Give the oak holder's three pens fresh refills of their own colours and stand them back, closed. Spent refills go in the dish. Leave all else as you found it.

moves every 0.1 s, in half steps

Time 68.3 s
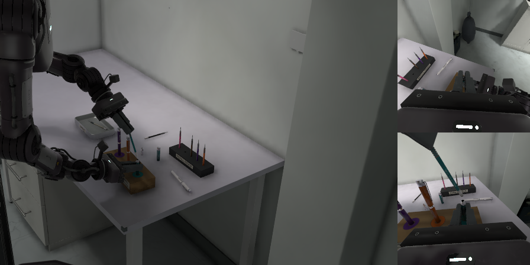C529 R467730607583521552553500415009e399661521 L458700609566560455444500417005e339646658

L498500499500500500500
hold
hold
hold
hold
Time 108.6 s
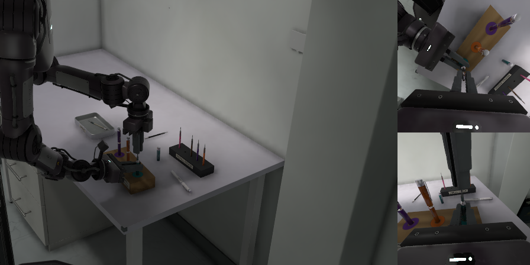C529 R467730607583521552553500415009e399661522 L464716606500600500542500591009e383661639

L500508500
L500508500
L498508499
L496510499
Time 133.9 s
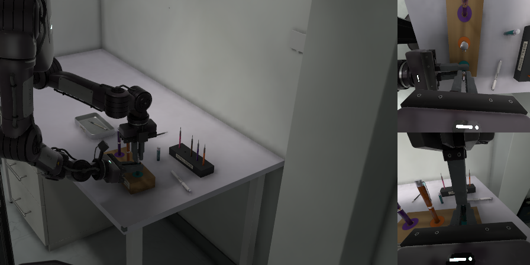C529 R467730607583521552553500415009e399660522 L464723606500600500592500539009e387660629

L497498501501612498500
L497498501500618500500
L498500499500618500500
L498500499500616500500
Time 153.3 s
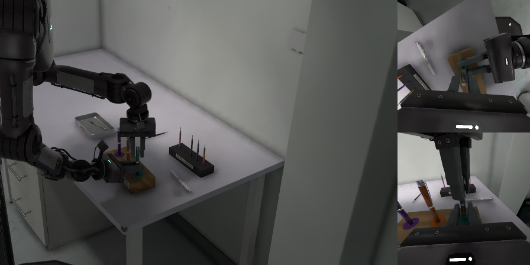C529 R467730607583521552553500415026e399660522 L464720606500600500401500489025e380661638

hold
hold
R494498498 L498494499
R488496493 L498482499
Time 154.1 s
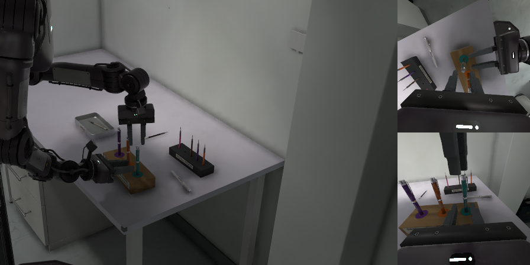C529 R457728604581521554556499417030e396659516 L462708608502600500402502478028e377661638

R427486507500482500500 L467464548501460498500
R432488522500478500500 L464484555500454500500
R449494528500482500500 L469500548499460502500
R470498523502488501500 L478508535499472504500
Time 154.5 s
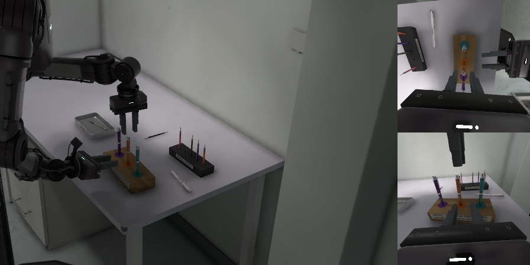C529 R444726608573521565566499425030e394658510 L456705619502600500413502450028e369660641

R485498516502492501500 L489508519500486504500
L493504506501496503500
hold
L498498499500500500500
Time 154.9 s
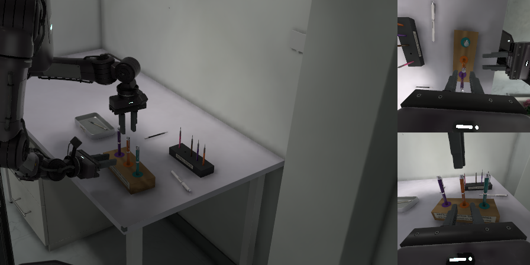C529 R443726609571521567568500427030e395658510 L455706621500600500416500446028e367660641

hold
hold
R502502505 L498504499
R510504512 L498512499
R520506520 L498526499
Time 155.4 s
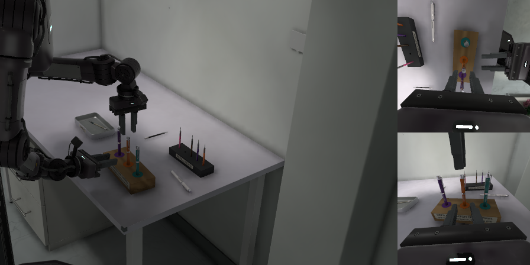C529 R444727610571521567568500427030e395659511 L455707621500600500416500446028e367660641

R530508528 L498538499
R534510534 L498546499
R536510535 L498546499
R531508531 L498538499
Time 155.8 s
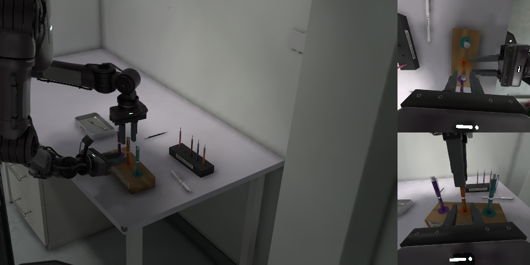C529 R451729617572521567568500427030e399660519 L455717621500600500416500446028e367660641

R528506528 L498526499
R520506520 L498514499
R514504514
R506502507 L498500499
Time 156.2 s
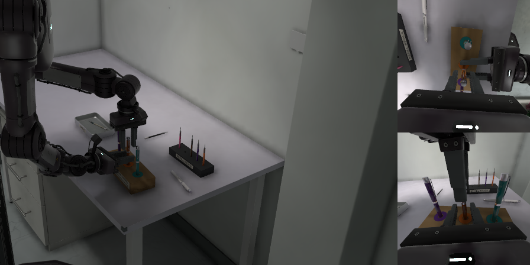C529 R456730622572521567568500427030e401661525 L455721621500600500416500446028e367660641

hold
hold
R498498499500500500470 L498498499500500500472
hold
hold
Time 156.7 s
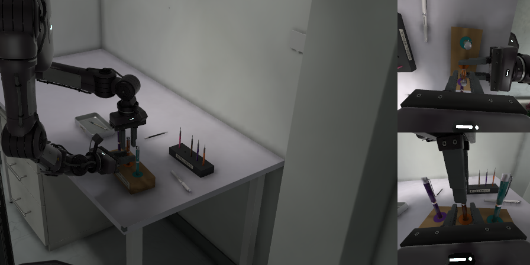C529 R457730623572521567568500427030e401661525 L455721621500600500416500446020e367660641

hold
hold
hold
hold
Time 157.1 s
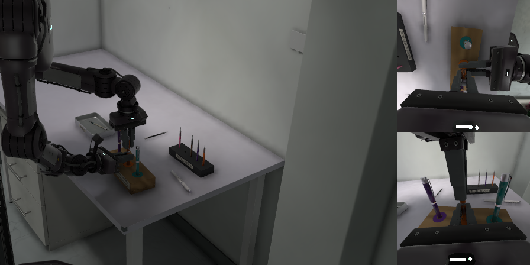C529 R457730623572521567568500427009e401661525 L455721621500600500416500446011e367660641

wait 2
L499496497
L499490497
L499482497
L499476497
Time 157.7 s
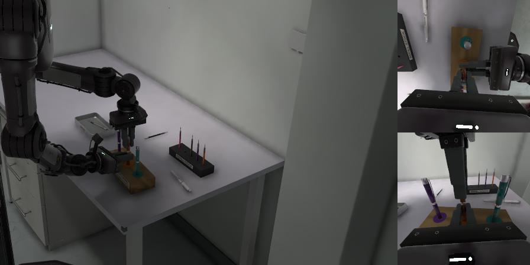C529 R457730623572521566568500427009e401661525 L455719621500600500415500447011e367660641

L498470499
L498464499
L498462499
L498466499
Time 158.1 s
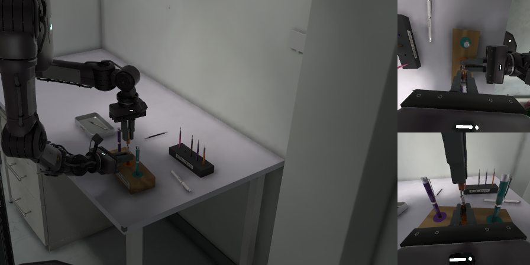C529 R457730623572521566568500427009e401661525 L455712621500600500415500447011e367660641

L498472499
L500480500
L498490499
hold
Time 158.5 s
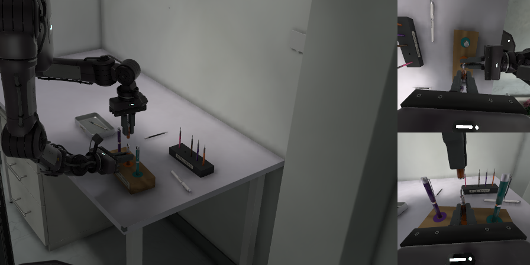C529 R457730623572521566568500427009e401661525 L455708621500600500416500447011e367660641

hold
L499500502
L508498512505506498500
L521496523510514497500
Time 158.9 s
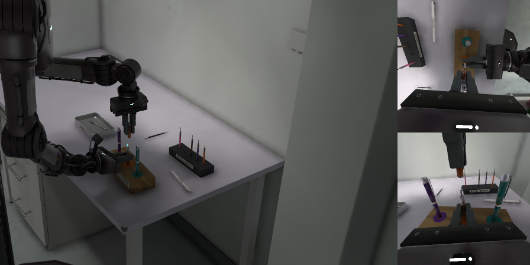C529 R457730623572521567568500427009e401661525 L456707622501600503414502449011e368660642

L538488542515524495500
L555478559517532494500
L568468568518536496500
L573460572520538499500
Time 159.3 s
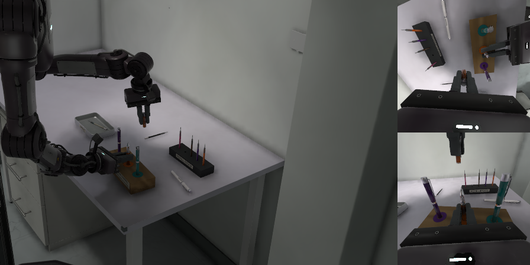C529 R457730623572521566568500427009e401661525 L469702635506599515404510473011e377660648

L571458574522542500500
L560466574523548500500
L540488569525552503500
L518516556521556506500
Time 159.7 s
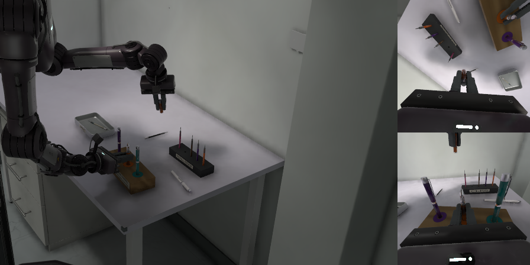C529 R457730623572521567568500427009e401661525 L481698651512595529401509511011e388659655

L489548536514554509500
L464574516502546511500
L453588500490538515500
L451594488480530518500
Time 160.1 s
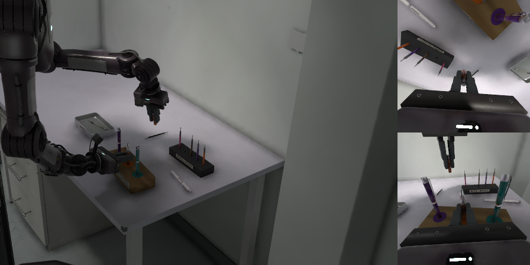C529 R457730623572521566568499427009e401661525 L474715654511597523410500544011e381658659

L455596483474526518500
L461596483473522515500
L469588486478516513500
L480576490484512509500
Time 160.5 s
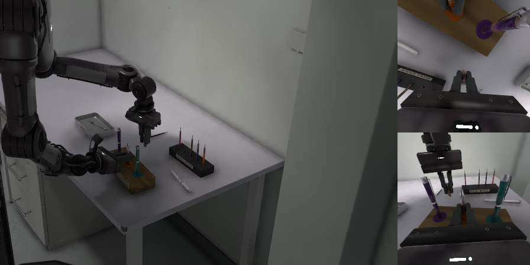C529 R457730623572521566568500427009e401661525 L466735651502600504418499557011e380660651

L489558494490508505500e517500496
L494540498495504502500e513498499
L496524499
L498512499500500500514
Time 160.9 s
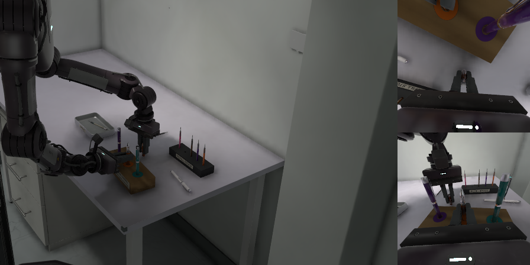C529 R457730623572521566568500427009e401661525 L465744651500600500419500559011e382659652

L498504499
hold
L498500499
hold
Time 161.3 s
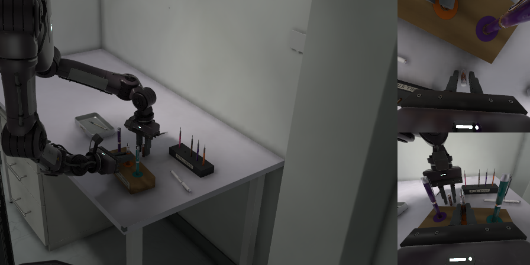C529 R457730623572521566568500427009e401661525 L465744651500600500419500559025e383659652

hold
L498496499
L498490499
L498480499
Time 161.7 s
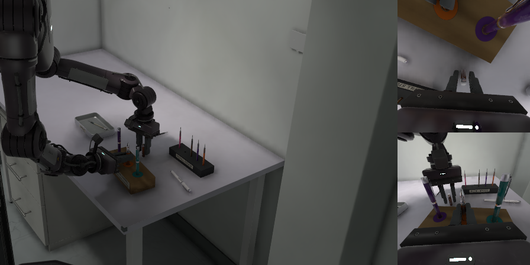C529 R457730623572521566568500427009e401661525 L465743651500600500419500559025e382659652

L501466498
L500454500501504498500
L499444502507514492500
L499440504514524486500
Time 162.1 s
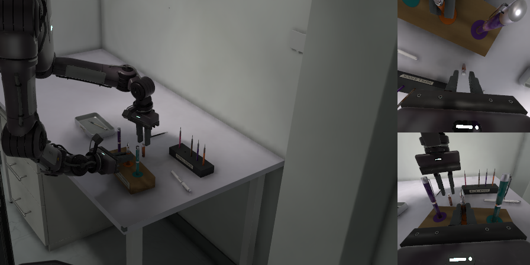C529 R457730623572521567568500427009e401661525 L466732651504600504424501565025e379660650

L497438507520538480500
L496434505526550476500
L491428495533556480500
L485426484537556488500
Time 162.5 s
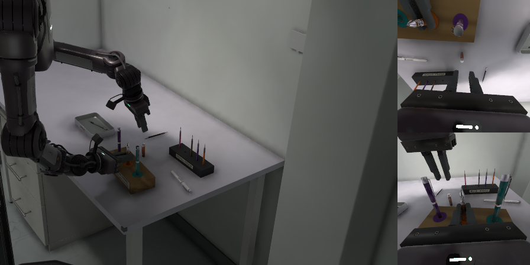C529 R457730623572521566568499427009e401661525 L464717651524595520453493588025e371653670

L480430469539552500500
L475438452539546510500
L475454431530542518500
L477472419516538525500
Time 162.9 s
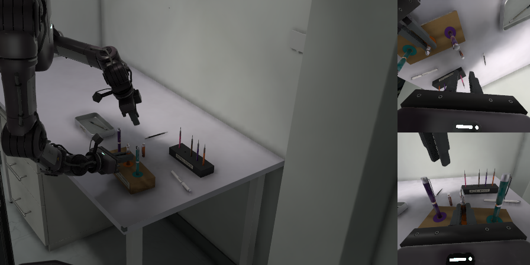C529 R457730623572521566568500427009e401661525 L459706639526591534488469594025e377650676

L478492417496534528500
L479510424480530531500
L484528441469526531500
L487538455464520527500
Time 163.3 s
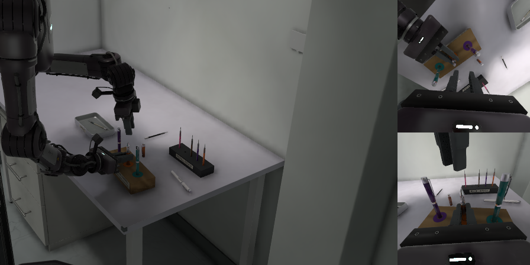C529 R457730623572521566568500427009e401661525 L456709625509599514514485598025e371659650

L489546468471514521500
L491550479479510516500
L495548492
L499542497496502500500
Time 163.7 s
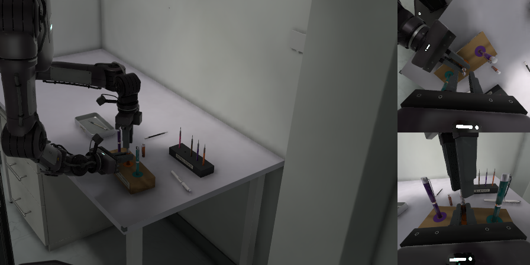C529 R457730623572521567568500427009e401661525 L455720621500600500521500598025e371660637

L499532502
L498520499500500500500
L498508499
hold
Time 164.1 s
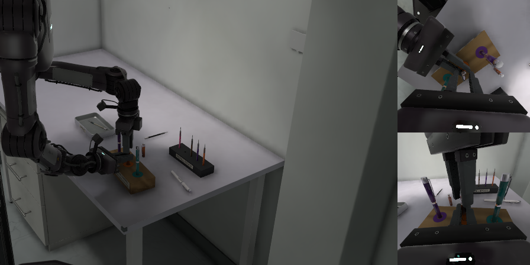C529 R457730623572521567568500427009e401661525 L455724621500600500522500598025e372660641

hold
L498498499
hold
L499498497
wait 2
L498498499
hold
